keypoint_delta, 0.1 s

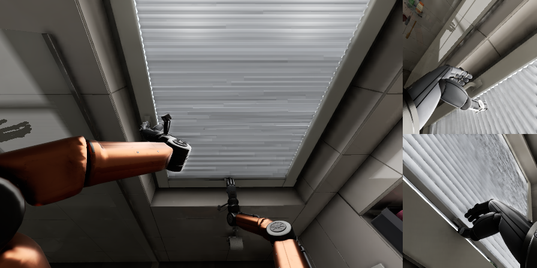R 176 745 593, -1 23 97, 1 -97 23, 24, tips 13 21 104, 18 57 105, 3 57 105, -10 58 102. L -177 239 467, -1 -5 100, 98 -19 0, 64, tips 13 -1 105, 18 -77 106, 3 -78 105, -11 -78 102. Camera 1933, 0 53 85, 100 0 0

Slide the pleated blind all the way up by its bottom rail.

R500503513500493502500509499t500503500i500495500m500496500r500494500 L500500500483503501516497501t500492500i500507500m500507500r500509500
